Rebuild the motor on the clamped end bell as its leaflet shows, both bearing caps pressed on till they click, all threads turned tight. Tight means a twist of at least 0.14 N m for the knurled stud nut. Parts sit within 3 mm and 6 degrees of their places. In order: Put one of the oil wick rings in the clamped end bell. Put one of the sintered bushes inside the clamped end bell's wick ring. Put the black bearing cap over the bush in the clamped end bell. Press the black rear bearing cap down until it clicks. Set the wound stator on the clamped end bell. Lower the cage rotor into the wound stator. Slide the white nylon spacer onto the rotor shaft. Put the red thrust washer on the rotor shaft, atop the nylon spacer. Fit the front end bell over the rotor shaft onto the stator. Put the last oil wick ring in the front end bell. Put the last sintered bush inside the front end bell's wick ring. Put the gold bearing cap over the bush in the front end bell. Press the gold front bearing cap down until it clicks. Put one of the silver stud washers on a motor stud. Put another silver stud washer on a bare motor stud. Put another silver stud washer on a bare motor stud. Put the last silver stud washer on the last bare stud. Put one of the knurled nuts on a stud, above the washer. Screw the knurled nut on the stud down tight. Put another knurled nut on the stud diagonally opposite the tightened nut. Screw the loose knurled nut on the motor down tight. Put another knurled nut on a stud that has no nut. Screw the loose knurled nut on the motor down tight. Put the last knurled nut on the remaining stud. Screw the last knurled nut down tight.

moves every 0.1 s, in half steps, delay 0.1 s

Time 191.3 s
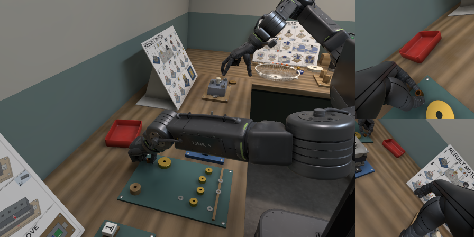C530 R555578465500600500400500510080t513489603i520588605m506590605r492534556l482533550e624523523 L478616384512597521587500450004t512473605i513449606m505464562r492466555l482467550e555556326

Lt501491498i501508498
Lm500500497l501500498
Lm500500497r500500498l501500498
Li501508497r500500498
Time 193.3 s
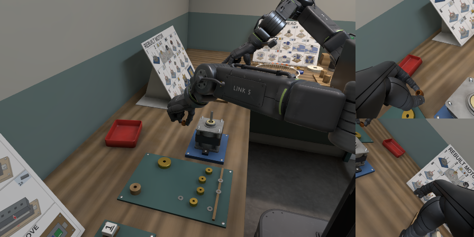C530 R555578465500600500400500510080t513489603i520588605m506590605r492534556l482533550e624523523 L508588398511597521587501451003t513472605i513450605m506463555r492465549l482467545e566537315

L586460539e512472499
L569474532e506482503
L552486524e504484504
L535498516
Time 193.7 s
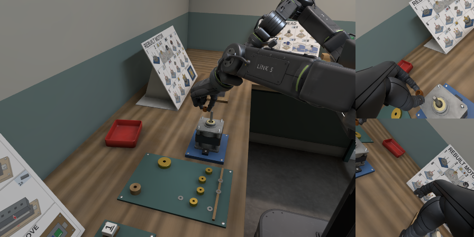C530 R555578465500600500400500510080t513489603i520588605m506590605r492534556l482533550e624523523 L520582404511597521587500451003t513472605i513450605m506463555r492465549l482467545e568533315

L523504509
hold
hold
hold
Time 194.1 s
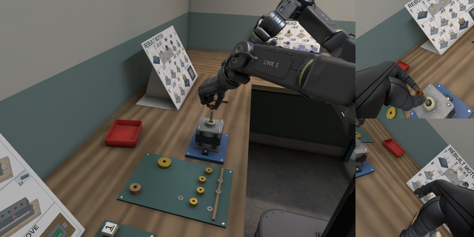C530 R555578465500600500400500510080t513489603i520588605m506590605r492534556l482533550e624523523 L525582406512597521587500450003t513472605i513450605m506463555r492465549l482467545e568532315

L502500500
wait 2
L502504500
L502508502
L502508502
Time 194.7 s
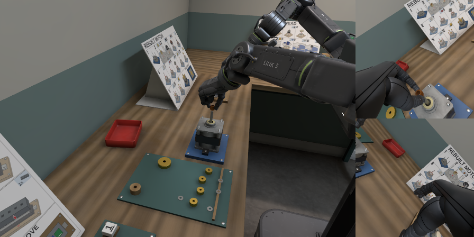C530 R555578465500600500400500510080t513489603i520588605m506590605r492534556l482533550e624523523 L525583406512597521587500450003t513472605i513450605m506463555r492465549l482467545e568532315

L502508500
L502506500
L502506500
hold
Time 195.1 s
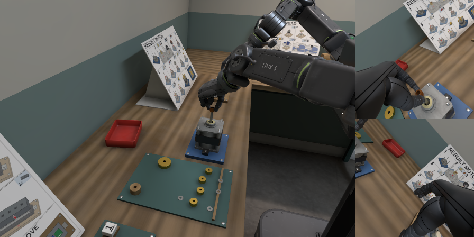C530 R555578465500600500400500510080t513489603i520588605m506590605r492534556l482533550e624523523 L525584406512597521587500450003t513472605i513450605m506463555r492465549l482467545e567533316

hold
hold
hold
L502506500
